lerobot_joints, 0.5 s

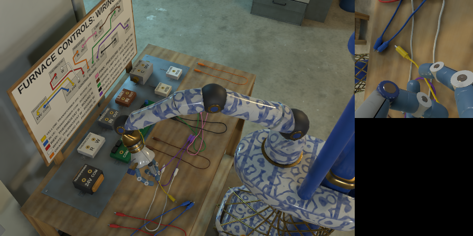R joints -28 57 -2 63 26 87 39, 460 322 916, -54 20 -82, 77 -28 -58, 23, tips 0 28 102, 13 8 146, -14 7 146. Torso joints 538. Base. Camera 125 877 2071, 26 -58 -77, -91 -41 1
{"j1.pos": -27.8, "j2.pos": 57.0, "j3.pos": -1.6, "j4.pos": 62.9, "j5.pos": 26.3, "j6.pos": 86.5, "j7.pos": 38.8, "grip.pos": 17, "thumb_x.pos": 0.0, "thumb_y.pos": 28.1, "thumb_z.pos": 102.5, "index_x.pos": 13.4, "index_y.pos": 7.8, "index_z.pos": 146.2, "middle_x.pos": -13.7, "middle_y.pos": 7.3, "middle_z.pos": 146.3, "t1.pos": 538.0, "forward.pos": 0.0, "left.pos": 0.0, "turn_left.pos": 0.0}

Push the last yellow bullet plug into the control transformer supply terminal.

{"j1.pos": -26.1, "j2.pos": 64.5, "j3.pos": 1.1, "j4.pos": 57.4, "j5.pos": 29.1, "j6.pos": 91.7, "j7.pos": 38.7, "grip.pos": 16, "thumb_x.pos": 0.0, "thumb_y.pos": 28.0, "thumb_z.pos": 101.8, "index_x.pos": 13.4, "index_y.pos": 7.8, "index_z.pos": 146.3, "middle_x.pos": -14.5, "middle_y.pos": 7.1, "middle_z.pos": 146.0, "t1.pos": 538.1, "forward.pos": 0.1, "left.pos": -0.1, "turn_left.pos": 0.0}
